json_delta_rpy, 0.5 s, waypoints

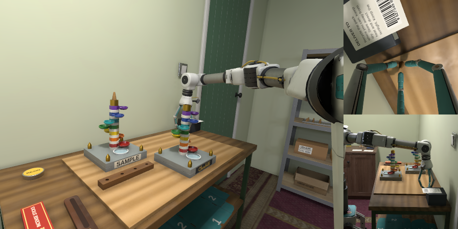R 673 -594 41, 11 -7 -99, -49 86 -11, 25, tips 0 -18 199, 17 9 199, -17 10 198. Base. Camera 152 290 310, 55 -81 -18, -82 -57 7

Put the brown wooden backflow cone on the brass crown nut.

{"arm": {"position": {"x": 0.4, "y": 0.3, "z": -9.6}, "rotation": {"roll": 0.0, "pitch": -0.1, "yaw": 0.0}, "thumb": {"thumb_x": 0.0, "thumb_y": 1.9, "thumb_z": 0.9}, "index": {"index_x": -0.9, "index_y": -1.1, "index_z": 0.9}, "middle": {"middle_x": 0.9, "middle_y": -0.8, "middle_z": 0.9}}, "base": {"forward": 0.0, "left": -0.1, "turn_left": 0.0}}
